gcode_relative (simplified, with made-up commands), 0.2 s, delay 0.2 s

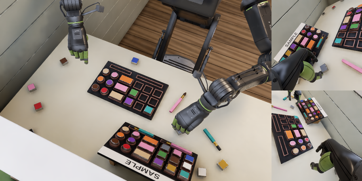R 493 -270 123, 0 0 -100, 82 57 1, 26, tips 15 18 124, 15 75 125, 6 44 74, -10 40 66, -22 39 59. L 573 203 64, -1 0 -100, -82 58 0, 23, tips 15 -20 124, 15 -73 125, 6 -43 74, -10 -40 66, -22 -39 59. Base. Camera 1008 226 965, -47 -24 -85, -45 89 0

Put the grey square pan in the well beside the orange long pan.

T1 G91 G1 X0.0 Y0.0 Z0.0 A0.0 B0.0 C0.0 S26.3
T2 G91 G1 X-0.1 Y-0.7 Z-2.3 A0.3 B-0.3 C-0.8 S25.1
